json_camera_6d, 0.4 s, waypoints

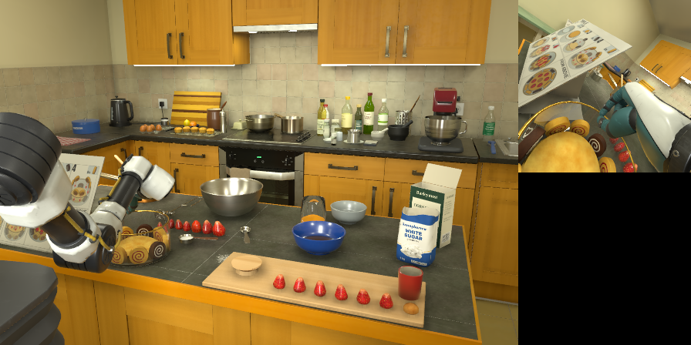R -386 108 1325, -29 75 60, -52 -65 55, 0, tips 16 40 122, 17 55 123, 7 43 68, -10 40 60, -21 40 55. Base. Camera 557, -1 -97 -25
{"arm": {"position": [-0.386, 0.108, 1.325], "rotation": [-0.801, 0.149, -0.580, -0.522, -0.648, 0.554], "gripper": 0.000, "thumb": [0.016, 0.040, 0.122], "index": [0.017, 0.055, 0.123], "middle": [0.007, 0.043, 0.068], "ring": [-0.010, 0.040, 0.060], "little": [-0.021, 0.040, 0.055]}, "base": [0.000, 0.000, 0.000]}

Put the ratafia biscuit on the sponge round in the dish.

{"arm": {"position": [-0.259, 0.105, 1.260], "rotation": [-0.927, -0.062, -0.370, -0.284, -0.531, 0.798], "gripper": 0.003, "thumb": [0.015, 0.033, 0.124], "index": [0.016, 0.060, 0.125], "middle": [0.006, 0.043, 0.074], "ring": [-0.010, 0.040, 0.066], "little": [-0.021, 0.039, 0.060]}, "base": [0.000, 0.000, 0.000]}
